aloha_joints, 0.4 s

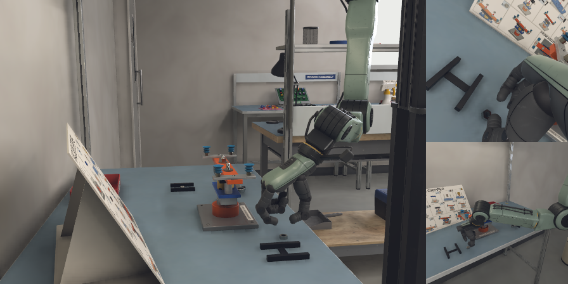R joints -68 5 95 -30 -77 55, 346 435 35, 0 0 -100, 97 25 0, 13, tips 23 33 129, 24 80 131, 8 52 89, -13 48 80. Torso joints 793. Base. Camera 425 1383 389, 9 -98 -17, -100 -9 -1
[-1.195, 0.083, 1.652, -0.522, -1.348, 0.959, 0.12, 0.023, 0.033, 0.129, 0.024, 0.080, 0.131, 0.008, 0.052, 0.089, -0.013, 0.048, 0.080, 0.793, 0.000, 0.000, 0.000]

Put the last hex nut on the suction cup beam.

[-1.193, 0.082, 1.595, -0.528, -1.297, 0.987, 0.12, 0.023, 0.033, 0.129, 0.024, 0.080, 0.131, 0.008, 0.052, 0.089, -0.013, 0.048, 0.080, 0.793, 0.000, 0.000, 0.000]
